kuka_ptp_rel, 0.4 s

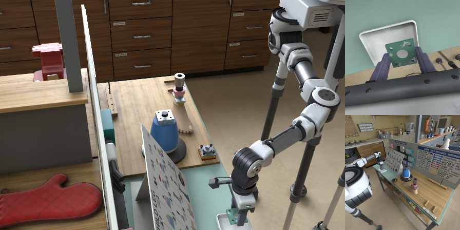R joints -90 84 90 67 -85 -88 27, 590 530 864, -1 -1 -100, -7 -100 1, 53. Torso joints 666. Base. Camera 990 1248 1865, -20 -76 -62, -97 23 3

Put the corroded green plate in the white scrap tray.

PTP_REL {A1 -0.12, A2 0.06, A3 -0.01, A4 0.33, A5 0.03, A6 -0.03, A7 -0.21}
GRIP(50.3)
SET_base({forward -1.5, left 29.2, turn_left 0.00})
